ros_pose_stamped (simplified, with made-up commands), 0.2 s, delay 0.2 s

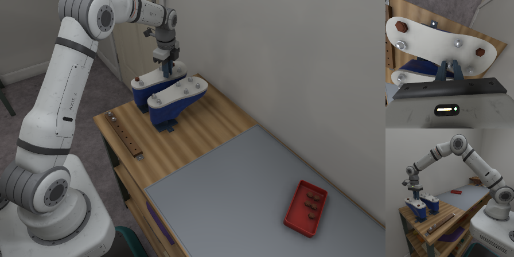R 603 320 154, 0 0 -100, 90 43 0, 16. Base. Camera 148 -484 810, 40 55 -73, 82 -57 2
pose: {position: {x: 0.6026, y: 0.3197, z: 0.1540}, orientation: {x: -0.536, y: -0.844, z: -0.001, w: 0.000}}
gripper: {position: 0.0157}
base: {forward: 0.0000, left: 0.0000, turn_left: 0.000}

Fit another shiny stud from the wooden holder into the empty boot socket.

pose: {position: {x: 0.6029, y: 0.3198, z: 0.1527}, orientation: {x: -0.847, y: -0.531, z: -0.001, w: 0.000}}
gripper: {position: 0.0000}
base: {forward: 0.0001, left: 0.0000, turn_left: 0.000}
